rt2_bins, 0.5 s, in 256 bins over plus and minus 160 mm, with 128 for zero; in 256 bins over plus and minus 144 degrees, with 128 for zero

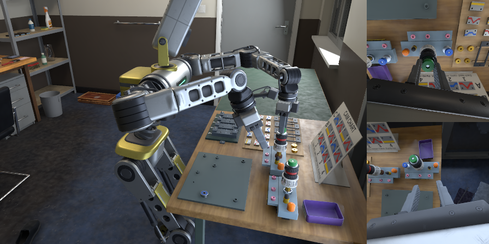R 448 -252 279, 45 12 -88, 26 -97 0, 38. L 509 42 188, 0 0 -100, 21 98 0, 27. Base. Camera 472 -1044 703, -29 86 -43, 95 32 -2

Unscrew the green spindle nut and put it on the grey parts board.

0 128 128 128 128 128 128 167 128 128 129 128 128 184 212 128 128 128
